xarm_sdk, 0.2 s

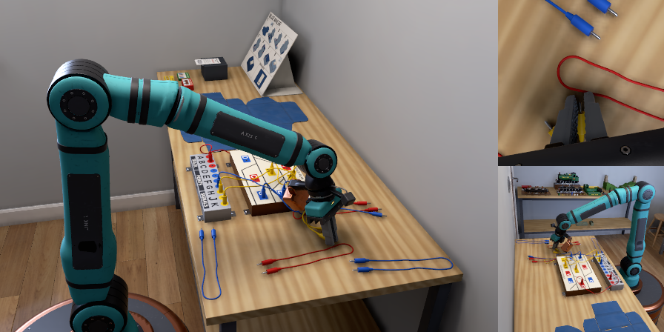R 635 -200 817, 14 -26 -96, -88 -47 0, 10. Camera 20 -981 1604, 37 78 -51, 90 -43 1
arm.set_servo_cartesian([635.1, -200.3, 816.7, -179.9, -17.3, -62.2])
arm.set_gripper_position(78)

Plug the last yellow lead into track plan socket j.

arm.set_servo_cartesian([631.8, -179.3, 842.3, -180.2, -16.8, -54.1])
arm.set_gripper_position(171)
